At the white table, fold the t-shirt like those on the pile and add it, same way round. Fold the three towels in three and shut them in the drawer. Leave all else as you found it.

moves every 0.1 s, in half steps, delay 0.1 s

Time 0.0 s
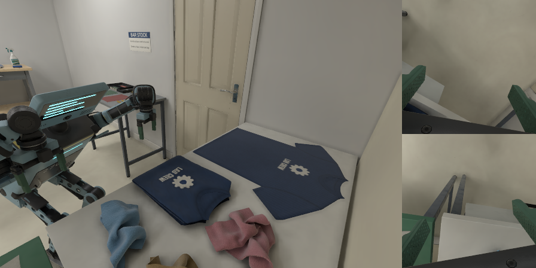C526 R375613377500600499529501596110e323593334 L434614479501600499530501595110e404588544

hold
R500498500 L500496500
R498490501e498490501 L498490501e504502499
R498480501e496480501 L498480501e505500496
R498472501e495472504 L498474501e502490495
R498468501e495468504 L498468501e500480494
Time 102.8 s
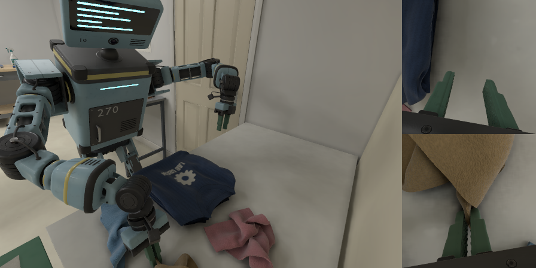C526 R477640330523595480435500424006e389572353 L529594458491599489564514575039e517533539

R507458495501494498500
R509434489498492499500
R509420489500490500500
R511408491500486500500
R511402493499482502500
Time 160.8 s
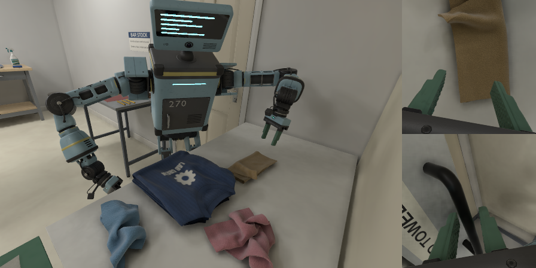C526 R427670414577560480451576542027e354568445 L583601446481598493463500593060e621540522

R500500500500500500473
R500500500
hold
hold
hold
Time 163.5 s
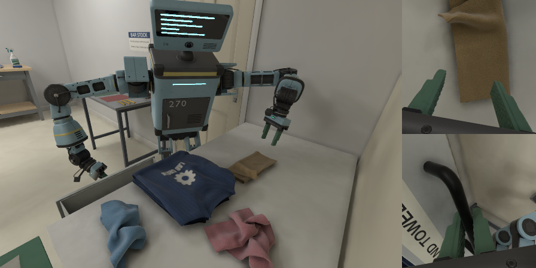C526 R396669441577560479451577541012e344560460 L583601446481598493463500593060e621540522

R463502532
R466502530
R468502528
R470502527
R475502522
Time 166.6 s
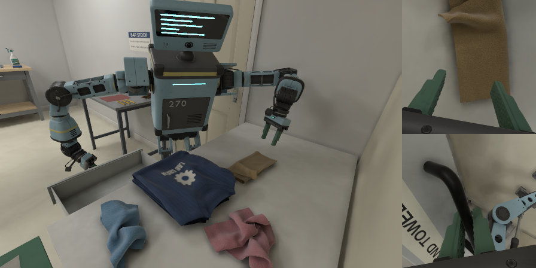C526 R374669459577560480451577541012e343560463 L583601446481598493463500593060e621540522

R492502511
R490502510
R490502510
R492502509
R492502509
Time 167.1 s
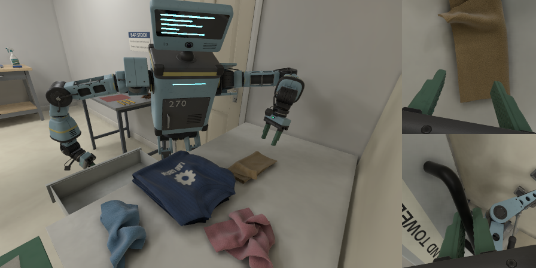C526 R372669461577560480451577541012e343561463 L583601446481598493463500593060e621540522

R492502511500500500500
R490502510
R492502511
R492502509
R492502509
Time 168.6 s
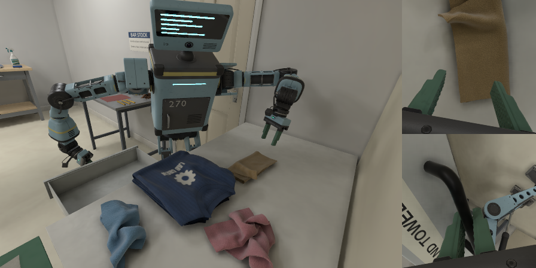C526 R364669467577560479451577541012e343563463 L583601446481598493463500593060e621540522

R492502511e499502506
R492502511
R492502509
R492502511
R492502511
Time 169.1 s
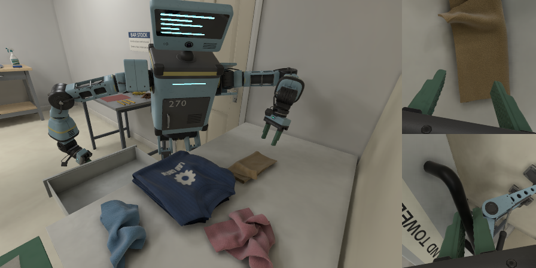C526 R362669469577560479451577541012e343564465 L583601446481598493463500593060e621539522

R492502511
R492502511
R492502511
R492502511
R492502511
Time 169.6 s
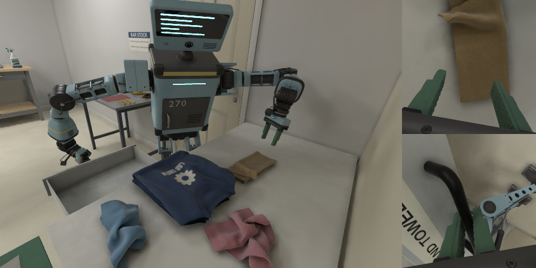C526 R360669471577560479451577541012e343565465 L583601446481598493463500593060e621539522

R492502509
R492502511
R492502511
R492502511
R492502511
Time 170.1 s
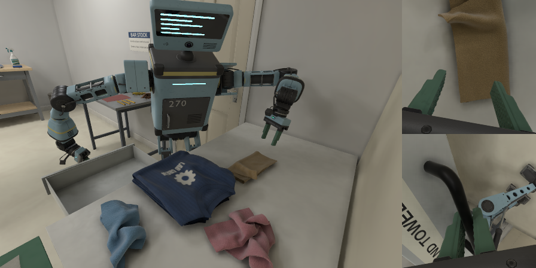C526 R357669473577560479451577541012e343567465 L583601446481598493463500593060e621539522

R492502511
R492502511
R492502509
R495502507
hold
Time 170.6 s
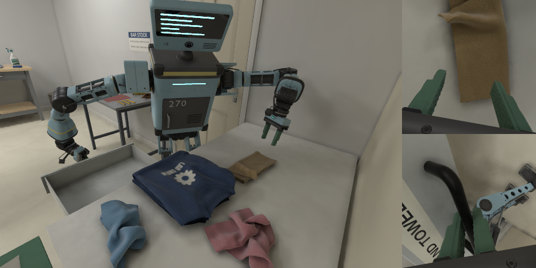C526 R355669475577560479451577541012e343568466 L583601446481598493463500593060e621539522

hold
hold
R500500500500500500500
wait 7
R500500500500500500518
hold
hold
hold
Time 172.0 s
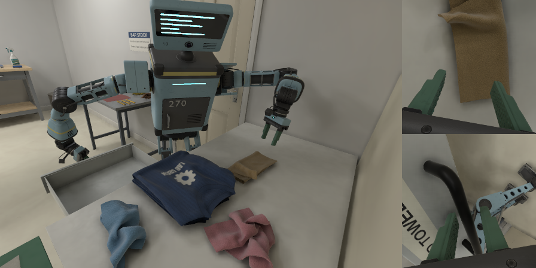C526 R355669475577560479451577541030e343569466 L583601446481598493463500593060e621539522

R496498501 L502500500
R478488508502500500500 L507500505
R461476513 L512500511
R448454514 L519500516
R447434510499498504500 L527500520500500500497
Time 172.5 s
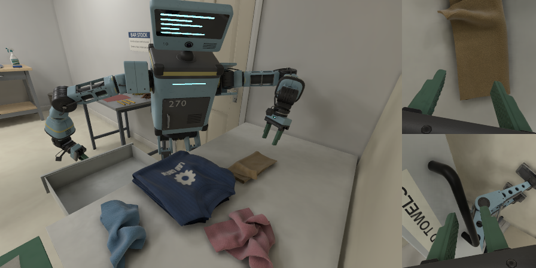C526 R349665477577560480451576542030e343568467 L585601448481598493463500593060e621540524

R464414499499492514500 L527502520500496500500
R485402485501486527503 L525504519500494498495
R493398474501480537500e504318511 L521504516503494496500
R492400470500476543500 L519506516503492496497
R490404466499472545500 L518506514502490498500
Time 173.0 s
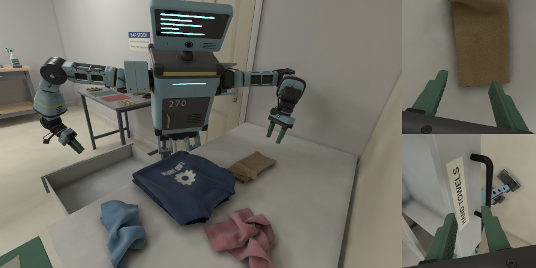C526 R342641474564576488431563535033e341536469 L592602453483598493459499591052e622541530

R491406464499470547500 L518506514502490498500
R491408462499470545500 L518506514501490496500
R496412456498468542503 L519508516501490496496
R511418445495460536500 L523508519503490496500
R528426440495456527500 L527508520503490496500
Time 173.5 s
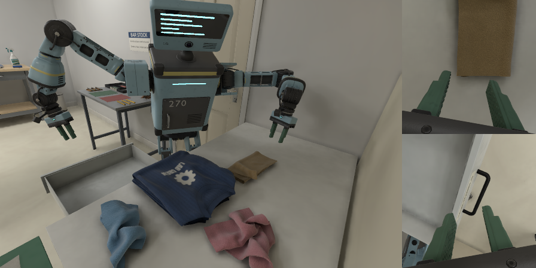C526 R340617464529596500405528509036e357498468 L597604457486599493451499587048e622543535

R530448451497464518500 L520506514500492498500
R527472469498476510500 L513504509
R523486478497484504500 L507502505500498500500
R520488480498486502500e513484515 L505502505
R523484478497484504500e497484546 L507502507500498498500
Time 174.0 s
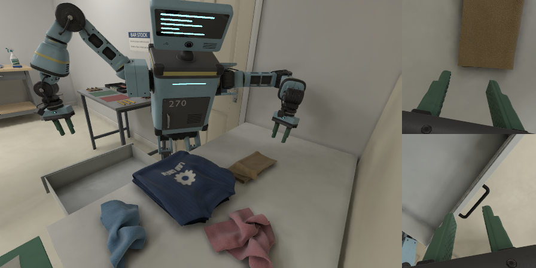C526 R347606453516599502403516483036e373485465 L601605460487599493446499584048e622544539

R525484478499484504500e479490575 L507502507500498498500
R527482475497482506503e471498588 L509502508
R539480465497474507500e472504580 L511504508502496500500
R551474457496468509500e483504556 L513504509502496498500
R563472451496462509500e495502526 L515508509500496498497
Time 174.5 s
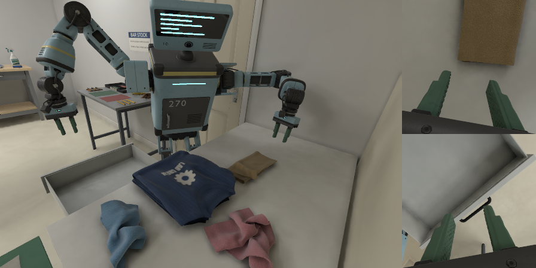C526 R356601445510599502408510463039e368483482 L603606462488599493444499583048e622545541

R578472444496454509500e499502504 L516508511500494498497
R591472440497450507500e486512497 L518506514500494498500
R597474442497450506500e467530493 L516506511500496498500
R601478444497450504500e449550482 L515508509500496498500
R606482449497450504500e438568463 L513508507502494498500
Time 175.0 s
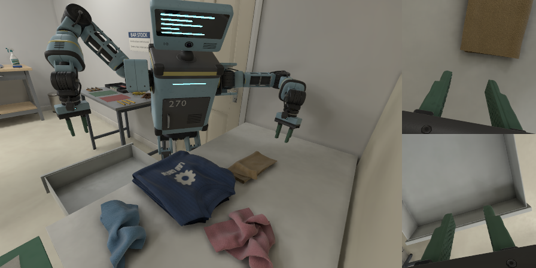C526 R379594430501600502432502427039e365486485 L608608465490599493441500581045e621546545

R608484456498452502500e457562441 L511508506
R611486463500452500500 L509508504500496500500
R616488470500454498500 L511508504500496500497
R618490472500454498500e533508407 L511508504500496498500
R617492474500454498500e555492405 L509508504500496498500
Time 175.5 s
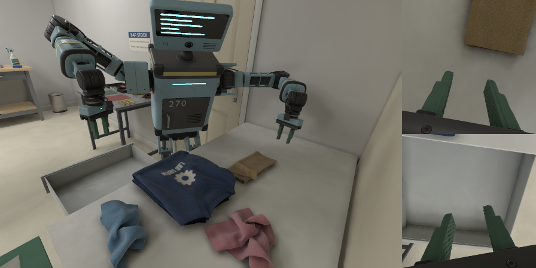C526 R408590419499600501471500404039e358498467 L611610466491599494437499578042e621547546

R618492478500454498500e572482412 L508508502500496498500
R622492483500454498500e581482418 L508508502500496498500
R623494487500456498500e573506417 L508508502
R622496491501456496500e561530416 L506506501500498500500
R619498495501458496500e561544416 L504508501500498500500
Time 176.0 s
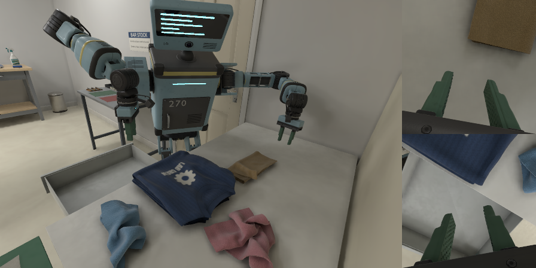C526 R440588414499600501512501401039e376496443 L613612467493600494435500576042e621547547

R616498498500460498500e569546420 L504506501500498500497
R611498503500462498500e573546429 L504506501500498500497
R599502505500466498500e568544442 L502506502
R578502507500474498500e557534458 L500504502
R552500506502482498500e540524473 L500502500
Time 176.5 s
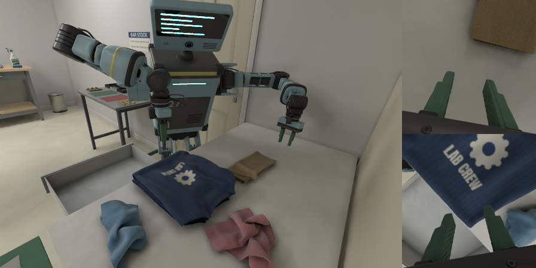C526 R468587414499600500545501411039e394507424 L614614467493600494434500575039e621547547

R524500505
hold
L498498500500498500500
R500500500
hold
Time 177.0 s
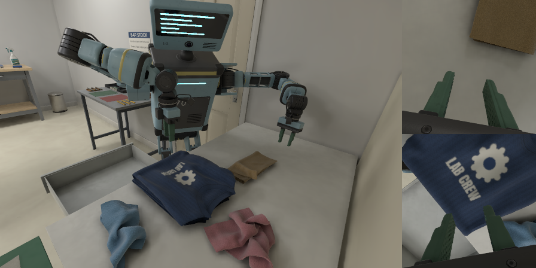C526 R473587415500600501550501413039e399510420 L614614467493600494433500574039e621547547

L498502500500506498500
L494504499502516498500
L491506496503528496500
L487508493503538494500
L483512493503546493500
